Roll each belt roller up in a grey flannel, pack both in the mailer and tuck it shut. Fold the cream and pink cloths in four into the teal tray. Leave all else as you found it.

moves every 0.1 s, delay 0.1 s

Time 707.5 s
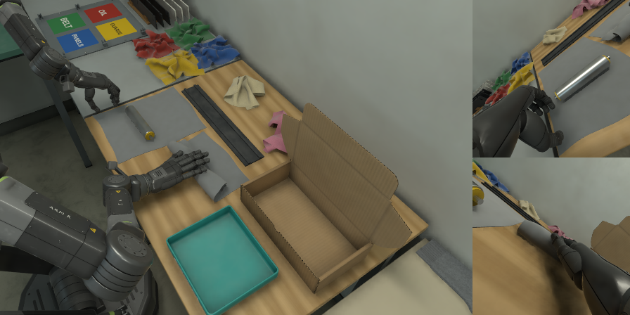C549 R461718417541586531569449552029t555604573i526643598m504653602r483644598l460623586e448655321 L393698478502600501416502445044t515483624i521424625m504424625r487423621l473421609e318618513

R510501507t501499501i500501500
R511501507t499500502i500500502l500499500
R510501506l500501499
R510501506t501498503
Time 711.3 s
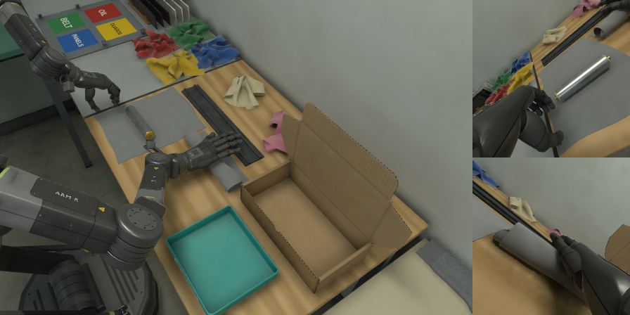C549 R484716434540587530569450552030t557603575i527644597m504653602r483644598l460623585e452653334 L393698478502600501416502445044t515483624i521424625m504424625r487423621l473421609e318618513

R510501506
R510501507
R510501506t498501500
R510501506t499500500
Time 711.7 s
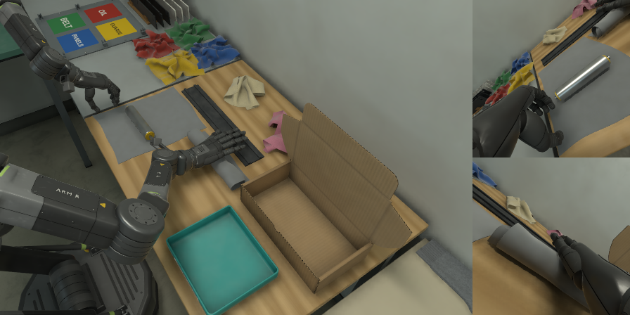C549 R488716437540587530569450552030t556604575i527644597m504653602r483644598l460623585e452653338 L393698478502600501416502445044t515483624i521424625m504424625r487423621l473421609e318618513

R510501506t501500500
R511500506
R510500506t501500500
R509500506
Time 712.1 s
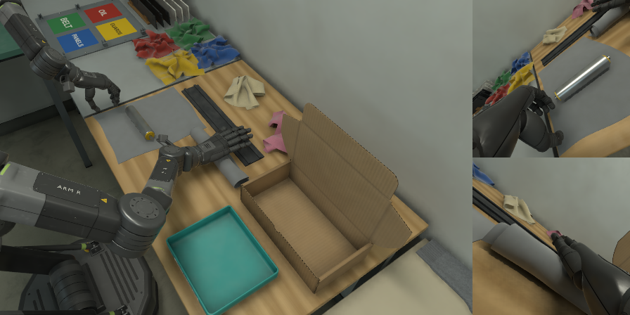C549 R493715440540587530569450552030t556604574i527644597m504653602r483644598l460623585e452653341 L393698478502600501416502445044t515483624i521424625m504424625r487423621l473421609e318618513

R509500506
R509501506
R508500505t501500500
R508500505
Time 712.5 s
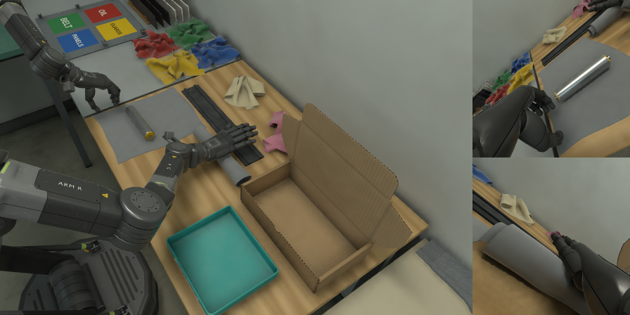C549 R496715442540587530569450552030t555604574i527644597m504653602r483644598l460623585e452653344 L393698478502600501416502445044t515483624i521424625m504424625r487423621l473421609e318618513

R508500505t502499500
R508500505t499500500
R507500504t499500500
R506500504t499500500
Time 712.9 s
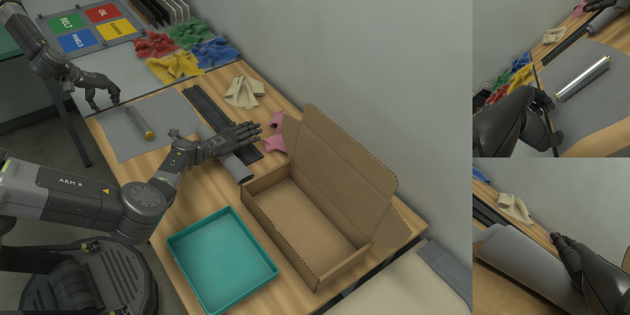C549 R500715445540587530569450552030t556604574i527644597m504653602r483644598l460623585e452652347 L393698478502600501416502445044t515483624i521424625m504424625r487423621l473421609e318618513

R506500503t499500500
R505500503
R504501503
R503500502
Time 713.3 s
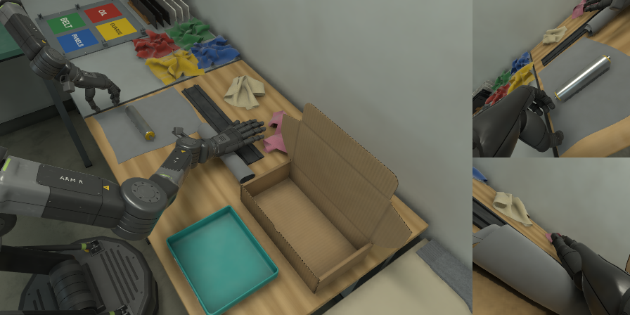C549 R502715446540587530569450552030t555604574i527644597m504653602r483644598l460623585e451652349 L393698478501600501416502445044t515483624i521424625m504424625r487423621l473421609e318618513

R502500501t501500500
R501500500
hold
hold
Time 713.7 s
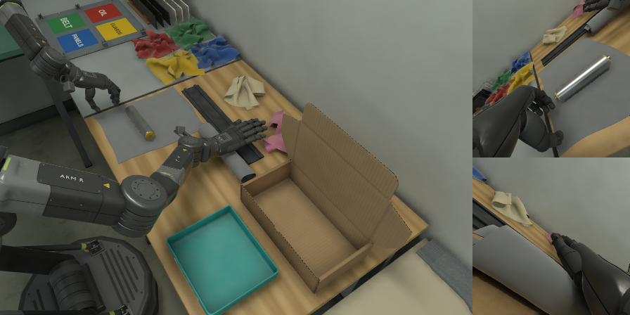C549 R503715447540587530569450552030t556604574i527644597m504653602r483644598l460623585e451652350 L393698478501600501416502445044t515483624i521424625m504424625r487423621l473421609e318618513

R500497499
R499495499
R499492499
R499489499
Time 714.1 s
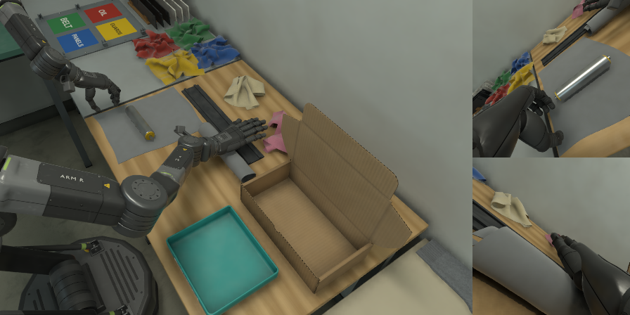C549 R503714447540587530569450552030t556604574i527644597m504653602r483644598l460623585e452652349 L393698478501600501416502445044t515483624i521424625m504424625r487423621l473421609e318618513

R500487499
R499487499
R499487499
R498487499
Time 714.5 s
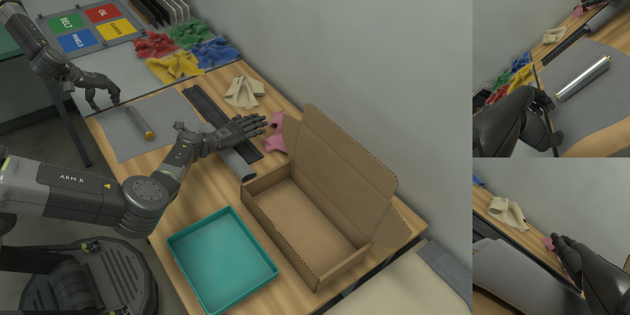C549 R503709447540586530569450552030t556604574i527644597m504653602r483644598l460623585e453650347 L393698478501600501416502445044t515483624i521424625m504424625r487423621l473421609e318618513

R496486498499500501500
R492485496
R487483494498501502500
R482483493498501504500e508487492
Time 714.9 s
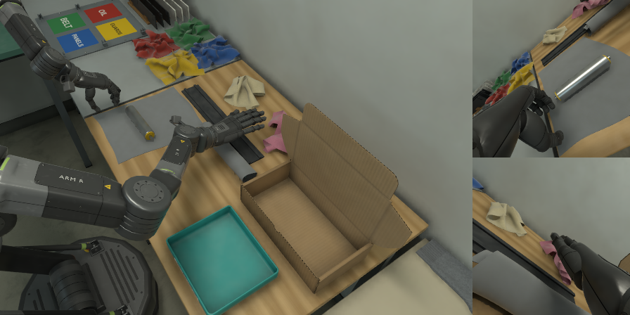C549 R500703446539588529570452552030t556604574i527644597m504653602r483644598l460623585e455647344 L393698478501600501416502445044t515483624i521424625m504424625r487423621l473421609e318618513

R477481492497501505500
R475481491496501505500
R473482490496501505500
R473483490496501506500
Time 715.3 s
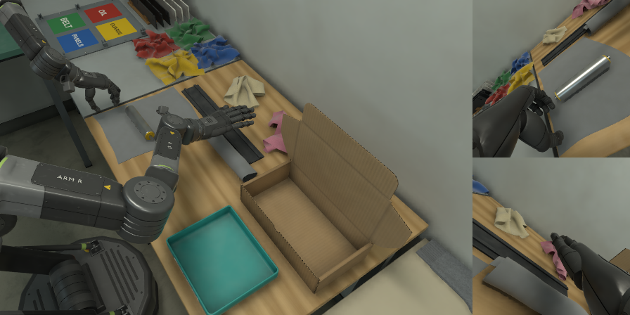C549 R489696442533591524574459553030t556604574i527644597m504653602r483644598l460623585e458642341 L393698478501600501416502445044t515483624i521424625m504424625r487423621l473421609e318618513

R475484491496501505500
R478485492496501504500e504489498
R482489493497500504500
R487491495498500503500
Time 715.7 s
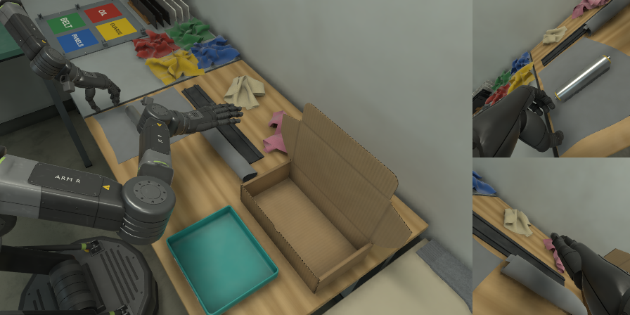C549 R480691439527594519577467554030t556604574i527644597m504653602r483644598l460623585e459638339 L393698478502600501416502445044t515483624i521424625m504424625r487423621l473421609e318617513

R493495497
hold
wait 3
Rt501500500i500499501
Rt514488507i499493507m500496504r500500501
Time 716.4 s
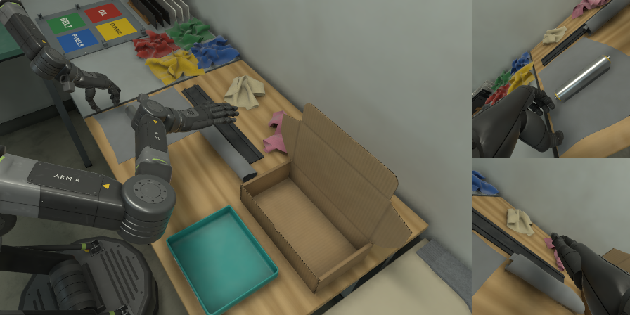C549 R478690438526595518577468555030t556604574i526643597m504653602r483644598l460623585e460638339 L393698478501600501416502445044t515483624i521424625m504424625r487423621l473421609e318617513

Rt522462524i497483516m500484513r501493507l501498502
Rt509432541i496475521m500470519r503484514l504493508
Rt471412543i496475517m499469516r504471519l508487513
Rt441418527m500471510l510485513
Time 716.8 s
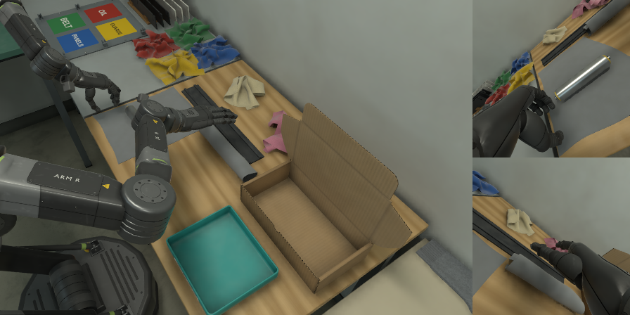C549 R478690439526595518577468555066t569541614i523619618m504625621r485628612l464617593e460638339 L393698478501600501416502445044t515483624i521424625m504424625r487423621l473421609e318617513

Rt452450510i498487507m500481505r502485508l507491508
Rt470475498r501489505l504495504
Rr501492503l501497502
Rt494495498
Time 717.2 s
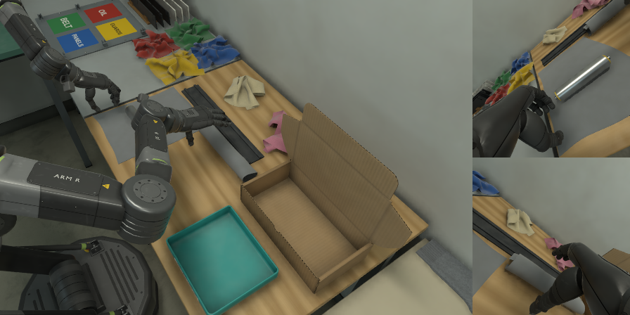C549 R478690439526595518577468555096t518490624i521606624m504607625r487609621l471606601e460638339 L393698478501600501416502445044t515483624i521424625m504424625r487423621l473421609e318617513

Rl501499501
Rt499499500
hold
hold
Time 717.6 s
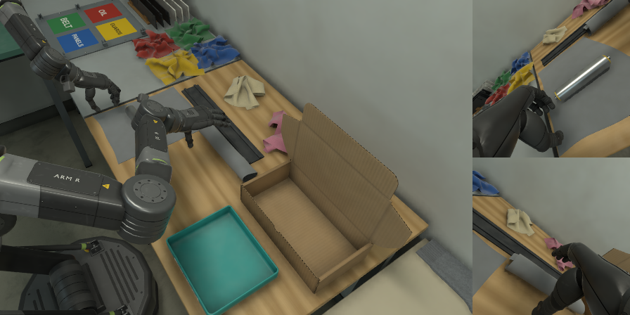C549 R478690439526595518577468555096t515487623i521606624m504607626r488607621l472605602e460638339 L393698478501600501416502445044t515483624i521424625m504424625r487423621l473421609e318617513

hold
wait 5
R493499499499501501500t500503501i500498501m500497500r500497500l500498501
R486499499499501503500t500504502i500495502
R480499499498501504500t500505501m500495499r500495500l500497502 L499499499
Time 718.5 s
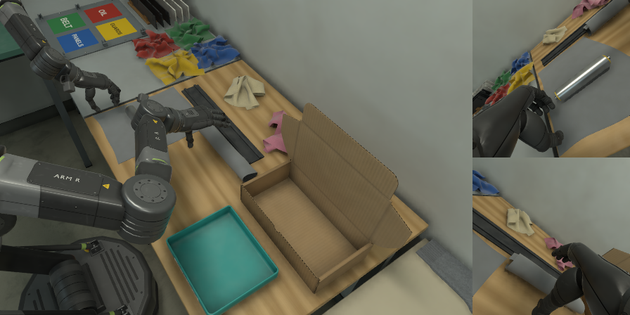C549 R477690439525595517578470554096t515489623i521605624m504605626r488605622l472603603e459638339 L393698478501600501416502445044t515483624i521424625m504424625r487423621l473421609e318617513

R476499498497501504500t500505501i500494501m500496500r500495500
R473499498497501504500t500505500m500495500r500495500 L499500499
R470499498497501505500t500504501i500499500m500499500r500495500l500496502e500501509 L499500499
R468500498497501505500t500514502i500495501m500497500r500496500l500496502e499502511
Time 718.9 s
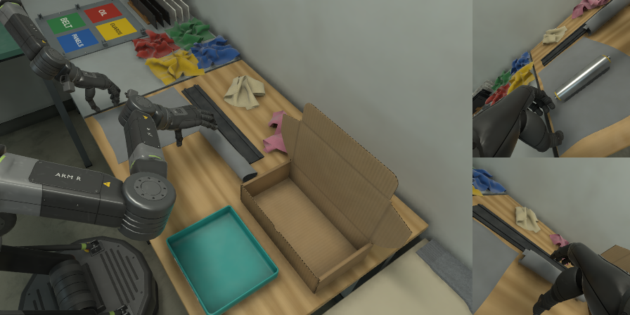C549 R466690438520597513581476554089t516495624i521598626m504600625r488599621l472601604e459639342 L393698478501600501416502445044t515483624i521424625m504424625r487423621l473421609e318618513

R468500498496501505500t499501500i500497500m500496500r500496500e498503512 L498499499
R467500498497501505500t499503498m500495500r500495500l500498501e497504513
R468499498497501505500t500496498i500498499m500495500r500495500l501497501
R470500498497500504500t500501499m500495500r500495500 L499499498
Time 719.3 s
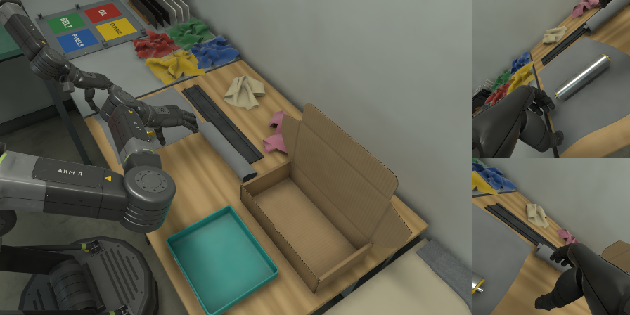C549 R452690437513599509583485554079t515501625i521595626m504595625r488594621l472597606e458641348 L392699478502600501416502445044t515483624i521424625m504424625r487423621l473421609e318618513

R472500498497500504500t500504500i500497500m500495500r500495500l500497501 L499499498t500499500
R474501497498500503500i500496500m500495500r500496500l500495502
R474502497498500503500t500505500m500495500r500495500l500492502 L499500499r500501500l500501500
R474503498t500504500i500497500m500495500 L499500499
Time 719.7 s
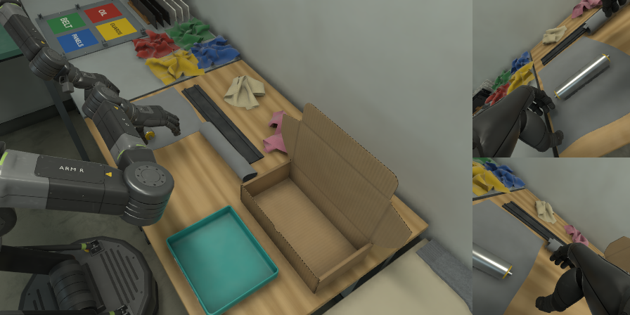C549 R441691437508600505584491554071t515504624i521590626m504589625r488588621l472592608e456644352 L392699478502600501416502445043t515482624i521424625m504424625r487423621l473421609e318618513

R474504498499500502500t500504500i500496500m500495500r500495500l500494500 L499500499
R474506497499500503500t500504500m500495500l500497500e493507512 L499500499t500495500i500502500m500501500
R475507497498500503500t500504500i501494500m500495500r500495500l500496500 L498501498t500499500i500501500
R476507497t500504500m500495500 Lt500497500i500502500
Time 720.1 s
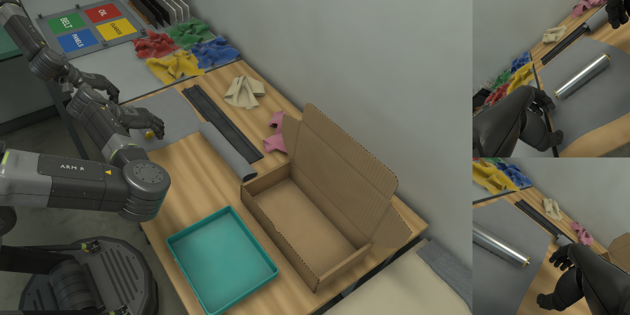C549 R430693436504600503584495554061t515509624i520586626m504583625r488583621l473584609e453648357 L392699478502600501416502445040t515480624i521425625m504424625r487424621l473422609e317618513

R477507497499500502500t500504500i500494500m500495500r500495500l500495500 L499501498t500501500i500499500m500499500r500501500l500501500
R480508497t500504500i500495500m500495500r500496500 L499501499i500500501m500501500
R483508498499500501500t500504500i500495500m500495500r500495500l500495500 L499501499i500499500m500499500
R488508498499500501500t500504500i500495500m500496500r500496500 L499501499i500501500m500501500
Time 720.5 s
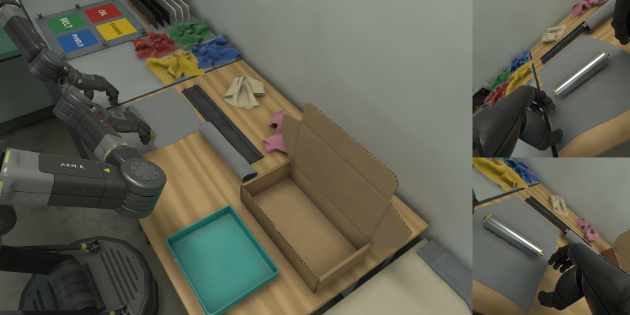C549 R420697435502600502584497554049t515514624i521579626m504577625r488577621l472579609e449652360 L391700478501600501416502445040t515480624i521425626m504425625r487425621l473423609e317619513

R491507498t500504500i500494500m500497500l500497500 L499501499i500502499m500501500r500501500l500501500
R494508498t500504500 L499502498t500496500i500503500m500501500
R496509499t500505500m500499500r500499500 L498504498t500499500i500502500m500501500r500502500l500502500
R498509499t500506499i500496499m500498500e499501501 L498506499t500497500l500501500
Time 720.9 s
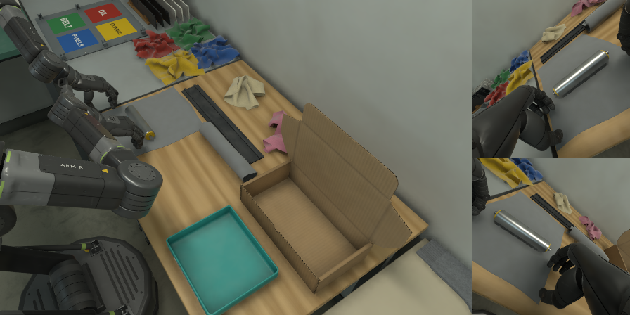C549 R417700435501600501584499554040t515518624i521573626m505573625r488574621l472575609e447655361 L391701477502600501416502445038t515479624i521427625m504426625r487425621l473424609e317620513

R498509498t501509499i500494499m500496500r500498500l500499500 L498508499t500493499i500503500m500502500r500502500l500501500
R499509498t500501500i500499500m499500500 L499508499t499500500i500501500m500499500l500501500
R499509499m499500500l500499500 L499508499t500497500i500503500m500501500l500502500
R499507499 L499507498t500503500i500499500m500502500
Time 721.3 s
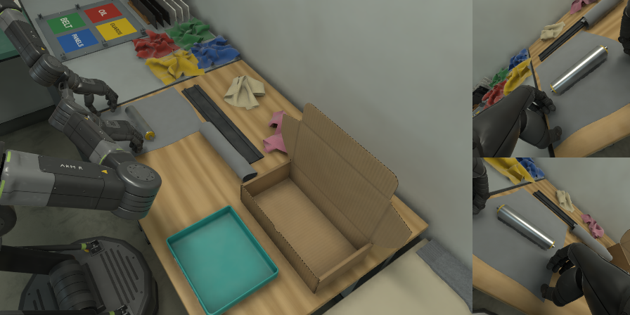C549 R416704435501600501584499554031t515524624i521569625m504571625r488572621l472575609e447655361 L390705478502600501416502445033t515476624i521429625m504426625r487428621l472425609e318621512

R499505499t500499500 L499504498t500502500
Li500499500
L500500499
hold
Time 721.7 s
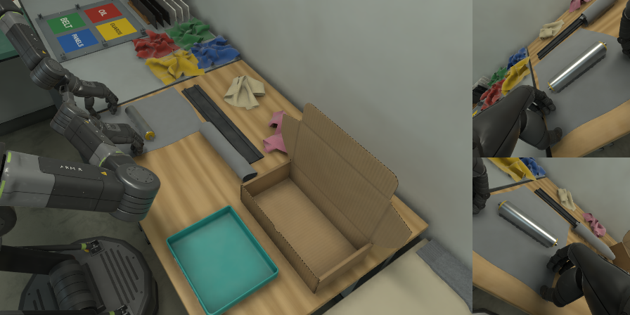C549 R416706435501600501584499554034t515522624i521571625m504572625r488572621l472574609e446656360 L390707477502600501416502445034t515478624i521429625m504429625r487428621l472426609e318622512

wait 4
L500499498
hold
hold
hold
R500501499 L500500499
R500504499 L500502499
R500505499 L500504499
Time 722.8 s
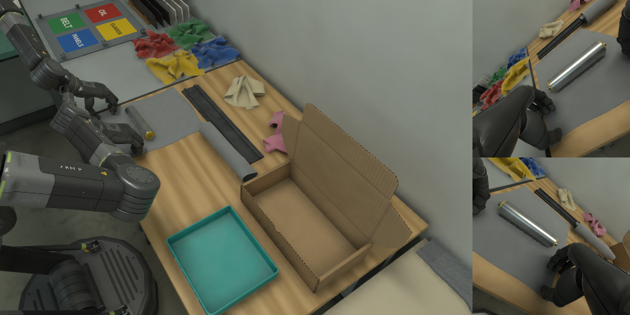C549 R416707435501600501584499554034t515522624i521571625m504572625r488572621l472574609e446656360 L390707477502600501416502445034t515478624i521429625m504429625r487428621l472426609e318623512

R500504499 L500504499
R500504499
L500503500t501498500i500501500r500505500l500504500
R500503499m501500500 Lt501494500i500504500m500501500r500506500l500505500
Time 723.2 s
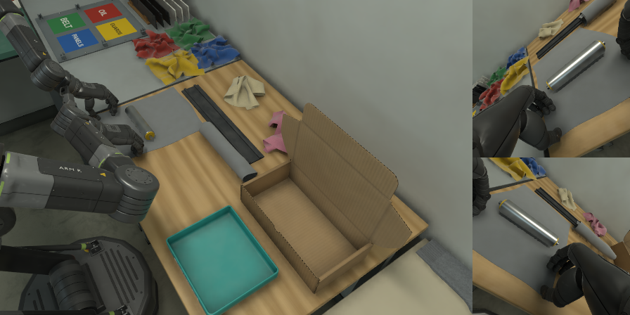C549 R416708435501600501584499554034t515523624i521571625m504571625r488572621l472574609e446657360 L390708477502600501416502445033t514477624i521429625m504429625r487428621l472426609e318623512

Rt500499501
R500502499i500501500 L500502500
Lm500502500r500503500l500503500
Rt501499501 Lt501500500
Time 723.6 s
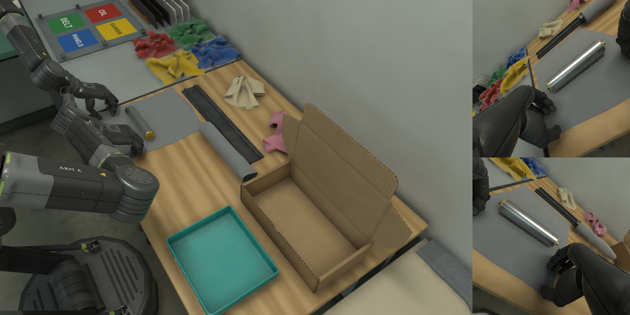C549 R416707435501600501584499554033t515523624i521571625m504571625r488572621l472574609e446657360 L390708477502600501416502445026t515472623i521432625m504430625r487434621l472431609e318623512

Lt500501500l500503500
Lt500502501r500502500
Rt501498500
Lt500502501
Rt501500500i500498500m499498500r500498500l500498500
R501503499t501505499m500499500r500494500l500494500 L500502501r500498500l500499500
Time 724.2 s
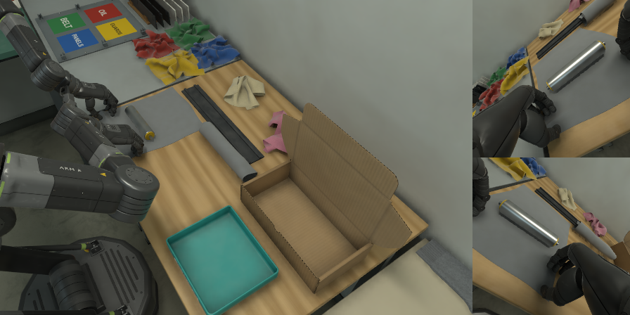C549 R416707435501600501584499554034t515523624i521572625m504571625r488572621l472574609e446657360 L390708477502600501416502445025t515472624i521432625m504431625r487437621l472435609e318623512

R502502499t501511498i500495499m500498499 L501501501m500501501r500495500l500495500
R503502500t502518496i500492498m500497499 L501502501t500503501
Rt502523493i499488497m500495499 L502502501t500500501i500502500m500502500r500499500l500499500
R502502500t502521493i499488497m500494499r500499500l500498500 L502502501t500497500r500504500l500505500
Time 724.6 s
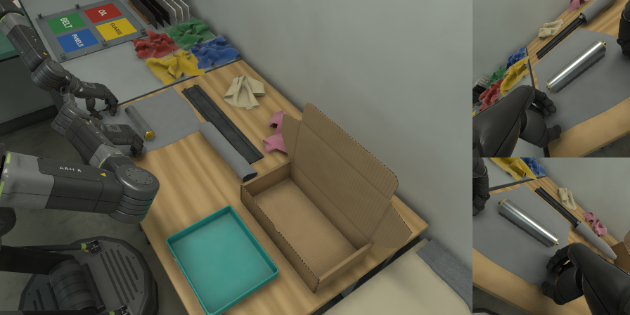C549 R416708435501600501584499554016t516536622i521566624m504568624r488566621l472569609e446657360 L390707477502600501416502445025t515473624i521433625m504433625r487433621l472430609e319623512

R502502500i500491498m500494499r500497500l500497500 Lt501489498i500505499m500502499r500505500
R502501500i500493498m500495499r500496500l500496500 L501502501t502481495i500509498m500504499r500504500l500505500
R502502500r500496500l500496500 L502502501t503478492i499511496m500506498r500503500
R503502500t500508497m500497500r500497500l500497500 L502501501t502481492i499511496m500506498
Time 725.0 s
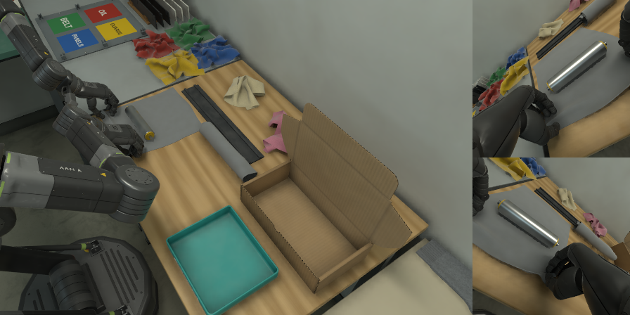C549 R417708436501600501584498554001t517546619i521560623m504562623r488563621l472565609e446657360 L391708478502600501416502445007t516460621i521440624m504436624r487438621l472436609e319623512

R503502500t501510496i500491498m500496500l500498500 L502500501t501487494i499509497m500505499r500503500l501502500
R503502500t501512495i500490497m500496499r500498500 L502501501t502487494m500504499
Rt501514494i500488497m500495499l501498500 Lt502485493i500511497m500504499l500502500
R503503500t501516493i499487496r500498500 L502502500t502483492i500512496m500504499r500502500l500502500
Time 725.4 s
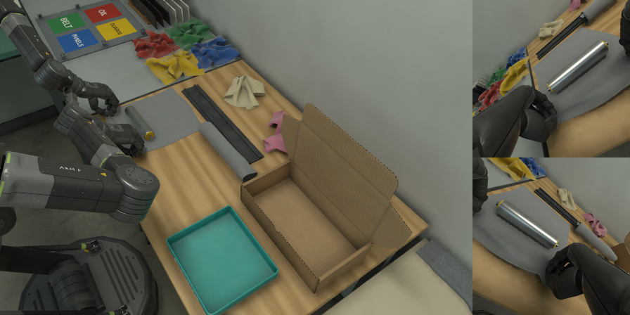C549 R418708436501600501584498554000t517546620i521560624m504561624r488560621l472562609e446656360 L392708478502600501416502445000t516455620i520441623m504441623r487441621l473438609e319623512

R503503500t501517492m500494498l500498500 L502502501i500513496m500504499l500502500
R503503500t501518491i499486495r500498500l500498500 L502502501t502482491m500504499r500502500l500502500
R504503500i499485495m500494498r500498500l500498500 L502502501i499514495m500504499
Rt502518491 L503502501t502481491m500505499r500502500l500502500
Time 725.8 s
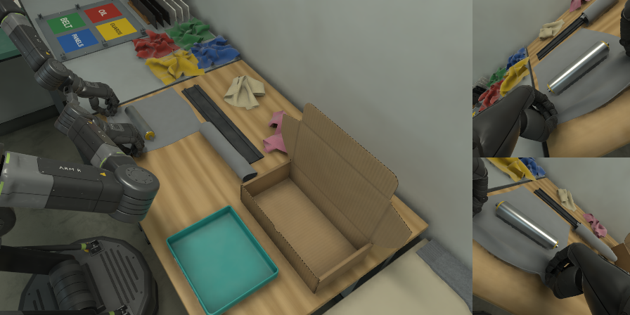C549 R418708437501600501584498554000t517546620i521560624m504560624r488558621l472560609e446656360 L392708478502600501416502445000t516455620i521442624m504442623r487443621l472441609e319623512

R503502499t502519491l500499500 L503502501i499514495
R503503499i500484494m501494497r499499500l500499500 Lt503480490
Rt502520490l500499500 Li499515495m500505498r500501500l500501500
Ri500483494m501493497r500498500l500499500 Lr500501500
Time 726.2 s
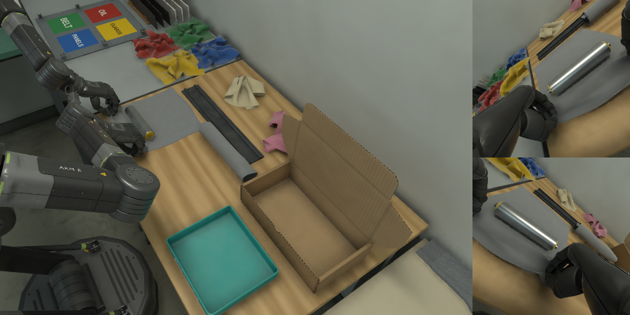C549 R419708437501600501584498554000t517546620i520560625m504559624r487557621l472558609e446656360 L393708479502600501416502445000t516455621i521442624m504443624r487444621l472442609e320623512

R501503498 Lt503479490i499515494l500501500
Li500516494r500501500l500501500
Rl500499500 Lm501505498
Lt503478489r500501500l500501500
Lm501506498r500501500
hold
R501501499 L501501499i499517494
R502499499 L501498500r500501500l500501500
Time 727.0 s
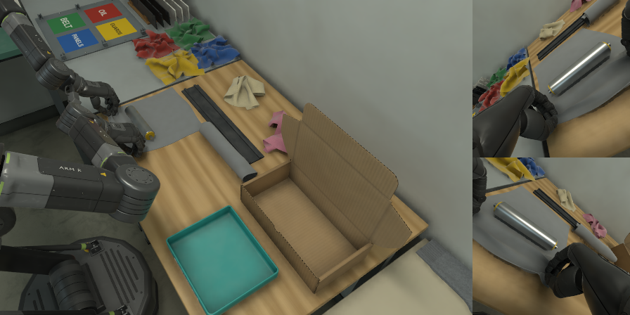C549 R419708437502600501584498554000t517546621i521560625m505559624r488555621l472557609e446656360 L393708479502600501416502445000t516455621i521442625m505444624r487446622l472444609e320623512

R503495500m500493497 L502494500
R504491501t502521489 L503490500t503477488i500518493m500506497r500501500
R504488501i499482493 L503488501
R504488501r500499500 L503487501r500501500
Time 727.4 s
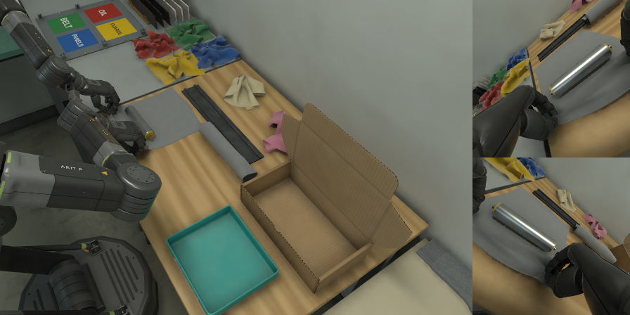C549 R420705437501600501584499554000t517546621i521560625m504558624r488555621l472557609e447655360 L394705479502600501416502445000t516455621i523443625m504445624r487447622l472445609e319621513

R505489502m500493497l500499500 L504488501l500501500
R507489503 L505489502t502478489
R509489504 L507489504m500507497
R510490505 L509489504
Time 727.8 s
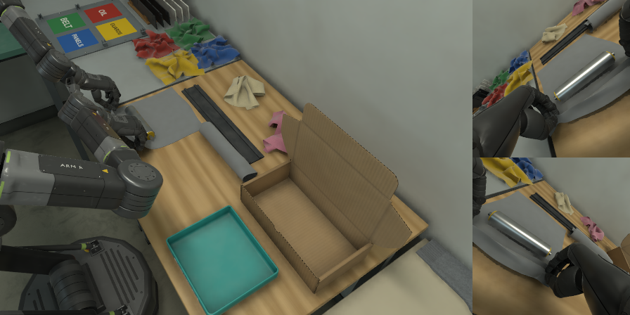C549 R422701439501600501584498554000t517546621i521560625m504558624r488554621l472556609e448653361 L396701481502600501416502445000t516454621i524443625m504444624r487448622l472446609e319619513

R511491506 L510490505t502478488
R512491506e505491503 L510492505r500501500
R511494506e505491502 L510494506e506493501
R512496506 L511495506
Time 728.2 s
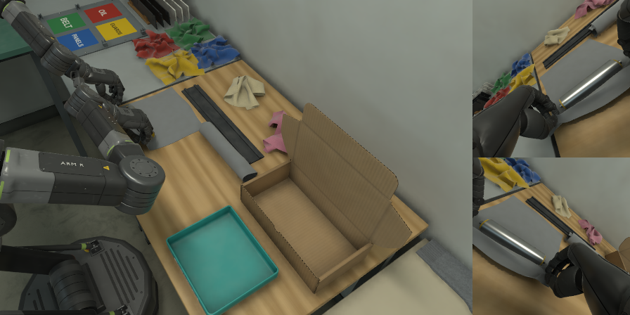C549 R427697442501600501584499554000t517546621i521560625m504558624r488554621l472556609e450649362 L400698483501600501416502445000t516454621i524443625m504444624r487448622l472446609e321617513

R513497507 L511496506
R512498507 L511498506
R512498507 L511498506
R511498506 L510498506
